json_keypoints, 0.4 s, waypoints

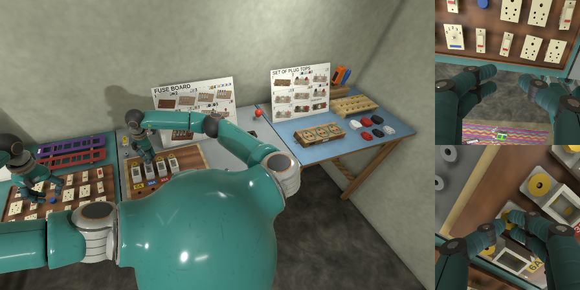R 449 117 72, 1 -1 -100, -77 -64 0, 3, tips 0 -11 146, 12 9 146, -12 10 146. L 297 436 173, 1 0 -100, 9 -100 0, 25, tips 0 22 145, 12 -21 146, -12 -21 146. Base. Camera -252 89 856, 63 -28 -72, -35 -93 6
{"right": {"points": [447.6, 117.8, 191.8, 457.4, 123.8, 71.8, 439.7, 109.2, 71.8], "thumb": [0.0, -10.7, 145.8], "index": [11.5, 8.7, 146.0], "middle": [-11.5, 9.9, 146.0]}, "left": {"points": [296.6, 435.5, 293.2, 299.2, 413.2, 173.2, 295.4, 458.0, 173.2], "thumb": [0.0, 21.6, 145.2], "index": [11.5, -20.6, 146.4], "middle": [-11.5, -20.5, 146.4]}, "base": [0.0, 0.0, 0.000]}

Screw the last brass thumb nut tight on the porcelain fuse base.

{"right": {"points": [449.2, 113.6, 186.4, 461.9, 109.3, 66.5, 437.6, 115.4, 66.3], "thumb": [0.0, -10.9, 145.8], "index": [11.5, 12.5, 148.0], "middle": [-11.5, 10.5, 147.2]}, "left": {"points": [297.2, 436.2, 293.1, 299.5, 412.9, 173.2, 296.3, 458.1, 173.0], "thumb": [0.0, 21.8, 145.3], "index": [11.5, -20.3, 146.3], "middle": [-11.5, -20.2, 146.3]}, "base": [0.6, -0.4, 0.000]}
